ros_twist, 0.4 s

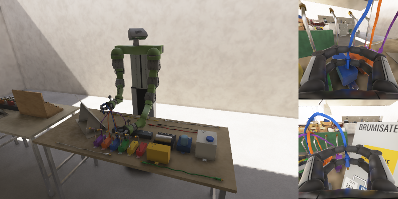R 579 -117 199, 99 -11 -5, -11 -99 0, 0, tips 17 -13 133, 18 2 130, -18 9 131, -18 -15 131. L 724 77 80, 86 -51 -1, -51 -86 1, 0, tips 18 9 130, 18 -6 130, -18 -12 129, -18 12 129. Base. Camera 1696 691 827, -88 -30 -38, -31 95 -3

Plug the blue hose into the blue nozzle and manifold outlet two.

right_twist: {linear: {x: -0.001, y: 0.000, z: 0.000}, angular: {x: 0.00, y: 0.00, z: 0.00}}
right_gripper: {position: 0.000}
right_thumb: {thumb_x: 0.000, thumb_y: 0.000, thumb_z: 0.000}
right_index: {index_x: 0.000, index_y: 0.000, index_z: 0.000}
right_middle: {middle_x: 0.000, middle_y: 0.000, middle_z: 0.000}
right_ring: {ring_x: 0.000, ring_y: 0.000, ring_z: 0.000}
left_twist: {linear: {x: -0.001, y: 0.000, z: -0.008}, angular: {x: 0.00, y: -0.01, z: 0.00}}
left_gripper: {position: 0.000}
left_thumb: {thumb_x: 0.000, thumb_y: 0.000, thumb_z: 0.000}
left_index: {index_x: 0.000, index_y: 0.000, index_z: 0.000}
left_middle: {middle_x: 0.000, middle_y: 0.000, middle_z: 0.000}
left_ring: {ring_x: 0.000, ring_y: 0.000, ring_z: 0.000}
cmd_vel: {linear: {x: 0.000, y: 0.000}, angular: {z: 0.000}}
